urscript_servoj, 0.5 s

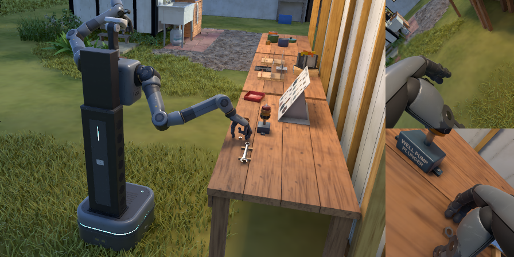R joints -40 28 75 103 37 -77 18, -1 -784 867, -1 -2 -100, 17 -98 1, 52, tips 17 10 123, 26 78 125, 6 80 125, -13 40 63. L joints 98 70 -50 101 85 -99 52, 578 185 1253, 0 0 -100, -100 -1 0, 96, tips 17 13 122, 29 -106 123, 6 -107 125, -18 -107 121. Torso joints 568. Base. Camera -1840 -1071 1719, 87 27 -41, 31 -95 4
servoj([-0.6934, 0.4871, 1.3068, 1.7955, 0.6512, -1.3519, 0.3107]) # right
rq_move(116) # right
set_thumb([0.017, 0.010, 0.123]) # right
set_index([0.026, 0.078, 0.125]) # right
set_middle([0.006, 0.080, 0.125]) # right
set_ring([-0.013, 0.040, 0.063]) # right
servoj([1.7061, 1.2254, -0.8712, 1.7557, 1.4886, -1.7193, 0.9115]) # left
rq_move(0) # left
set_thumb([0.017, 0.013, 0.122]) # left
set_index([0.029, -0.106, 0.123]) # left
set_middle([0.006, -0.107, 0.125]) # left
set_ring([-0.018, -0.107, 0.121]) # left
set_torso([0.568])
set_base([0.000, 0.000, 0.0000])

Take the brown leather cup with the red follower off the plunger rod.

servoj([-0.6947, 0.4897, 1.3097, 1.7974, 0.6533, -1.3558, 0.3115]) # right
rq_move(60) # right
set_thumb([0.016, 0.001, 0.124]) # right
set_index([0.027, 0.092, 0.125]) # right
set_middle([0.006, 0.093, 0.125]) # right
set_ring([-0.013, 0.041, 0.066]) # right
set_base([0.000, 0.000, -0.0003])
